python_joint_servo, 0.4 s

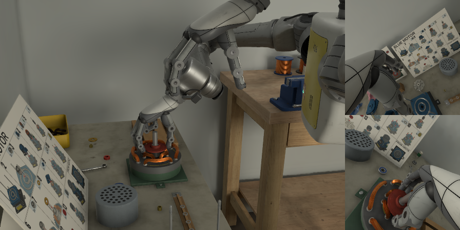R joints 75 43 -89 130 34 -77 93, 535 0 82, 0 0 -100, 94 34 0, 60, tips 12 10 134, 26 86 135, 7 86 135, -12 46 60. L joints 109 112 -69 135 -84 93 -111, 368 350 375, 0 0 -100, -92 -39 0, 104, tips 9 10 133, 25 -112 135, 6 -113 135, -11 -113 131. Torso joints 693. Base. Camera 321 1020 566, 15 -92 -35, -99 -16 0
right.servo_j([1.309, 0.744, -1.557, 2.273, 0.589, -1.346, 1.630])
right.gripper.move(0.060)
right.move_thumb(0.012, 0.010, 0.134)
right.move_index(0.026, 0.086, 0.135)
right.move_middle(0.007, 0.086, 0.135)
right.move_ring(-0.012, 0.046, 0.060)
left.servo_j([1.910, 1.961, -1.208, 2.364, -1.465, 1.627, -1.936])
left.gripper.move(0.104)
left.move_thumb(0.009, 0.010, 0.133)
left.move_index(0.025, -0.112, 0.135)
left.move_middle(0.006, -0.113, 0.135)
left.move_ring(-0.011, -0.113, 0.131)
torso.move(0.693)
base.move(0.000, 0.000, 0.000)

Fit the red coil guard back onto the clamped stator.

right.servo_j([1.306, 0.743, -1.558, 2.271, 0.583, -1.345, 1.630])
right.gripper.move(0.067)
right.move_thumb(0.012, 0.005, 0.134)
right.move_index(0.026, 0.090, 0.135)
right.move_middle(0.007, 0.091, 0.136)
